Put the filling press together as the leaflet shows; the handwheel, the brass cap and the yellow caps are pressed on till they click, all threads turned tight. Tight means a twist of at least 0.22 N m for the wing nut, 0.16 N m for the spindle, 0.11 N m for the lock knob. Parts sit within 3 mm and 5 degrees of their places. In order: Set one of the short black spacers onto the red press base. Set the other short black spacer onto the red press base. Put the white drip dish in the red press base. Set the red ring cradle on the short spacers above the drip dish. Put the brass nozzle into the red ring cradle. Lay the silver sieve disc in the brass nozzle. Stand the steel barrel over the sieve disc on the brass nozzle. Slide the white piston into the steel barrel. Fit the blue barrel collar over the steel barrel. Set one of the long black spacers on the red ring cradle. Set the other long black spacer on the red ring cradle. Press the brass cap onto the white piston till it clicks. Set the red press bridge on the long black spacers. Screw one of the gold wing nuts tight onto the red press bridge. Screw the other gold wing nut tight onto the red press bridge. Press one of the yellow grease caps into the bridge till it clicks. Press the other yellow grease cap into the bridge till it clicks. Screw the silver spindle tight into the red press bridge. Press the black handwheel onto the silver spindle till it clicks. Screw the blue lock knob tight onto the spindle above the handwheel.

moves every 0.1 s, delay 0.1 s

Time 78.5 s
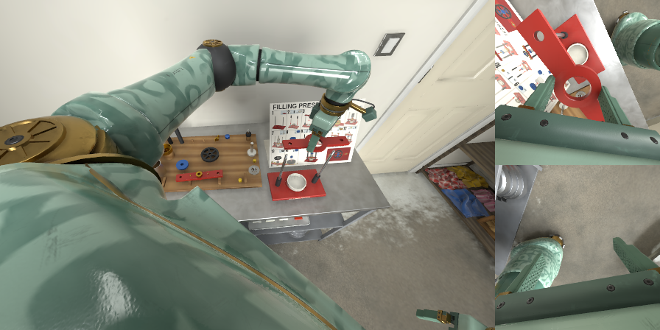C555 R631666222500600499576500435110e606574166 L551603343500600500435500424069e479545347 E540555

L500504501
L500504500
L499504499
L499505499
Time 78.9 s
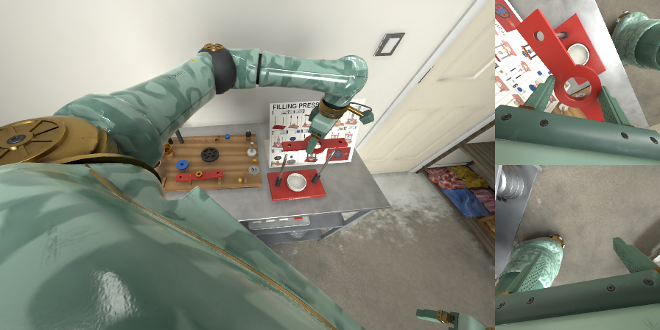C555 R631666222500600499576500435110e606574166 L551606343500600500435500424069e479547347 E540555

L499505500
L500504500
L500504500
L500504500
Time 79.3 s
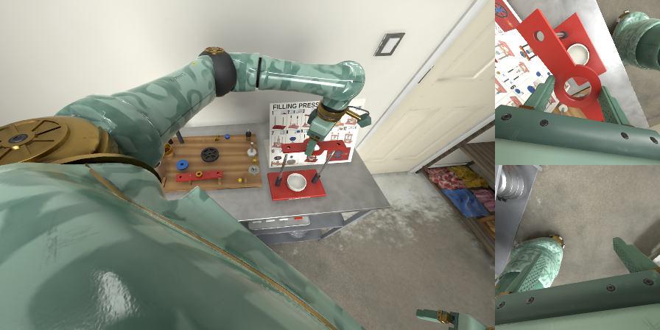C555 R631666222500600499576500435110e606574166 L551609344500600500435500424069e479548346 E540555

L500504500
L499505499
L499505499
L499505500
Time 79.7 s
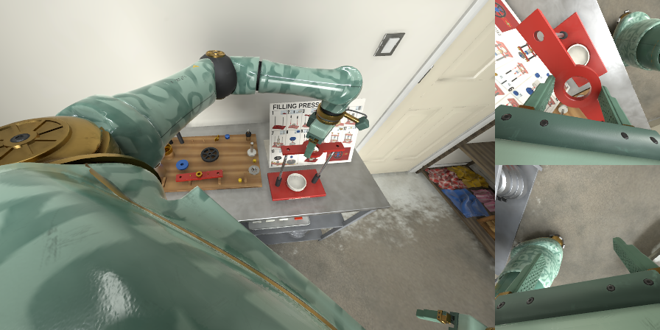C555 R631666222500600499576500435110e606574166 L551611343500600500435500424069e479550346 E540555

L500504500
L500504500
L500504500
L499505499
